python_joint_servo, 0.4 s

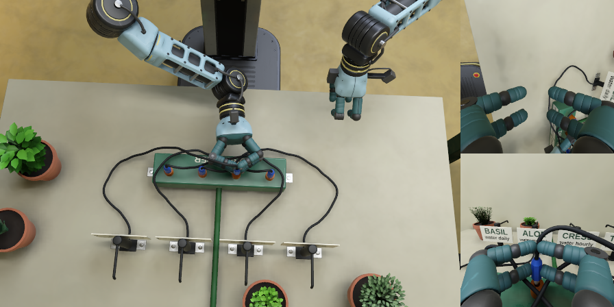R joints 78 5 -119 78 -16 -74 -149, 636 43 116, 99 12 -1, 12 -99 2, 0, tips 19 -8 108, 19 8 106, -19 11 105, -19 -13 108. L joints 48 68 -48 123 64 -86 -132, 470 276 116, 34 0 -94, 94 0 34, 26, tips 19 21 109, 19 -21 109, -19 -21 109, -19 21 109. Torso joints 721. Camera 862 32 1058, -28 -1 -96, -4 100 0
right.servo_j([1.366, 0.079, -2.075, 1.366, -0.278, -1.292, -2.597])
right.gripper.move(0.000)
right.move_thumb(0.019, -0.008, 0.108)
right.move_index(0.019, 0.008, 0.106)
right.move_middle(-0.019, 0.011, 0.105)
right.move_ring(-0.019, -0.013, 0.108)
left.servo_j([0.834, 1.191, -0.842, 2.153, 1.113, -1.500, -2.307])
left.gripper.move(0.026)
left.move_thumb(0.019, 0.021, 0.109)
left.move_index(0.019, -0.021, 0.109)
left.move_middle(-0.019, -0.021, 0.109)
left.move_ring(-0.019, 0.021, 0.109)
torso.move(0.721)

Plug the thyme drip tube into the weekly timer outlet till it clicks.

right.servo_j([1.336, 0.061, -2.087, 1.318, -0.297, -1.279, -2.574])
right.move_thumb(0.019, 0.007, 0.094)
right.move_index(0.019, -0.013, 0.085)
right.move_middle(-0.019, -0.009, 0.087)
right.move_ring(-0.019, 0.009, 0.086)
left.servo_j([0.835, 1.187, -0.843, 2.147, 1.113, -1.501, -2.310])
left.move_thumb(0.019, 0.020, 0.109)
